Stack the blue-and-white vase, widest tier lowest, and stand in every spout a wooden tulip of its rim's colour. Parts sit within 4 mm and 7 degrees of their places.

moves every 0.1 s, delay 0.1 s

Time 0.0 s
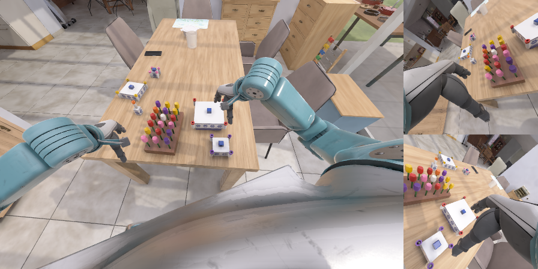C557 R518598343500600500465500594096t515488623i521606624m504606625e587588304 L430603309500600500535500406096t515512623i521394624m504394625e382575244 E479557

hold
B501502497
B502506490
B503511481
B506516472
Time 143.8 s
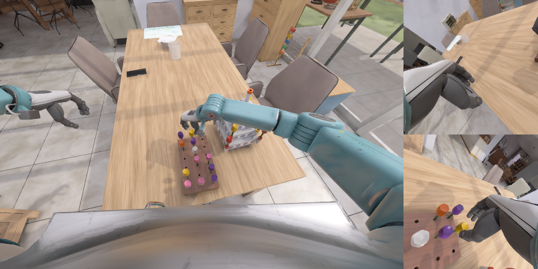C557 R484632344500600500418500557037t516520625i521573625m504573625e571576303 L394590326500600500494500400041t515481624i521425626m504425625e362536236 E498557

R500511501
R500516500
R500518500
R500515500
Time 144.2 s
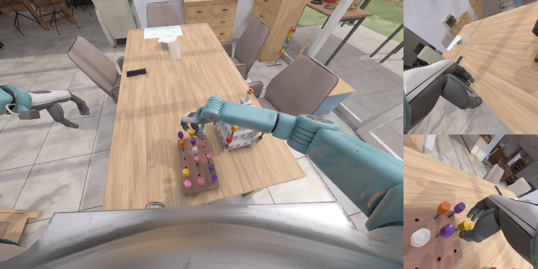C557 R485636344500600500418500557037t516520625i521573625m504573625e570578302 L394590326500600500494500400041t515481624i521425626m504425625e362536236 E498557

R500511500
hold
hold
hold
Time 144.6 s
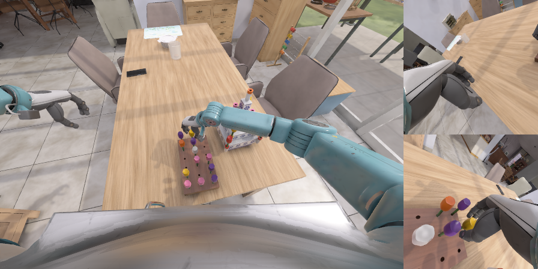C557 R485641344500600500418500557037t516520625i521573625m504573625e569580301 L394590326500600500494500400041t515481624i521425626m504425625e362536236 E498557

hold
Rt501510500i500493500m500493500
Ri500491500m500490500
hold
hold
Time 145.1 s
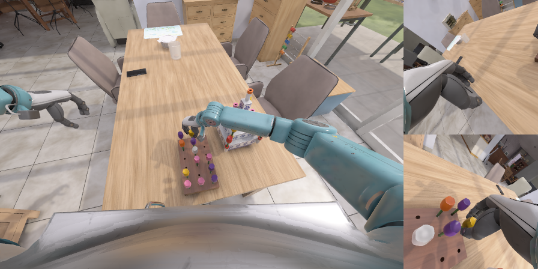C557 R484641344500600500418500557023t516528625i521566625m504566625e569580301 L394590326500600500494500400041t515481624i521425626m504425625e362536236 E498557

Rt500504499i500495500m500496500
Rt500506498i500494500m500495500
Rt500508497i500493499m500494499
Rt500510496i500493498m500494498
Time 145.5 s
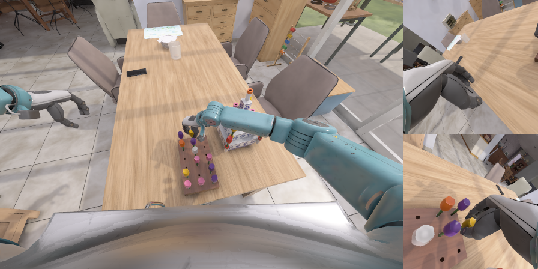C557 R484641344500600500418500557021t516527625i521564626m504564626e569580301 L394590326500600500494500400041t515481624i521425626m504425625e362536236 E498557

R500501500t500512496m500495497
Rt500515496i500496498m501496497
hold
hold
